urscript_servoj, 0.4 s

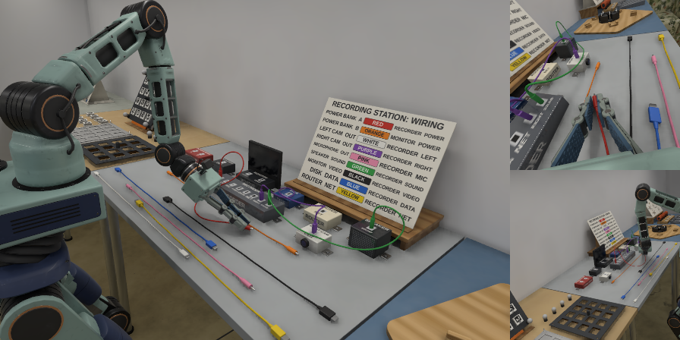R joints -25 56 -12 130 -102 47 8, 439 -142 34, 34 -75 -56, -91 -41 0, 11. Torso joints 370. Base. Camera -103 -822 533, 61 70 -37, 76 -64 3
servoj([-0.4330, 0.9811, -0.2116, 2.2604, -1.7832, 0.8176, 0.1465])
rq_move(236)
set_torso([0.370])
set_base([0.000, 0.000, 0.0000])

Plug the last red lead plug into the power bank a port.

servoj([-0.4203, 0.6832, -0.1657, 2.2506, -1.4417, 0.7465, -0.3033])
rq_move(255)
